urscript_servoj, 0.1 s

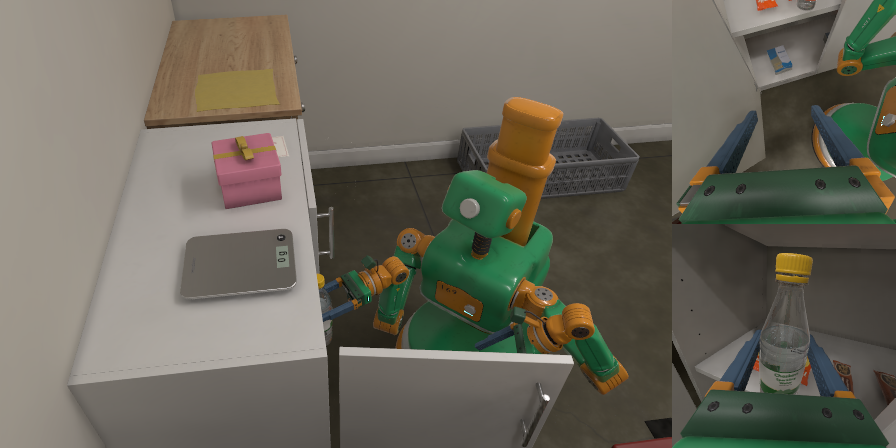R joints 47 -10 -12 136 140 99 0, 456 -223 606, 91 -41 -7, -41 -91 -1, 60. L joints 93 60 -32 106 -62 105 4, 327 152 577, 32 -57 -76, -86 -52 3, 80. Torso joints 193. Camera 1037 312 1568, -59 -47 -66, -61 79 -1
servoj([0.8207, -0.1733, -0.2122, 2.3785, 2.4425, 1.7226, -0.0055]) # right
rq_move(64) # right
servoj([1.6294, 1.0459, -0.5591, 1.8561, -1.0886, 1.8356, 0.0687]) # left
rq_move(0) # left
set_torso([0.193])

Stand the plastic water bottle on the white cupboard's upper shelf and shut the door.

servoj([0.8487, -0.1053, -0.0760, 2.2785, 2.5198, 1.6244, 0.0061]) # right
rq_move(94) # right
servoj([1.6285, 1.0466, -0.5590, 1.8574, -1.0883, 1.8353, 0.0686]) # left
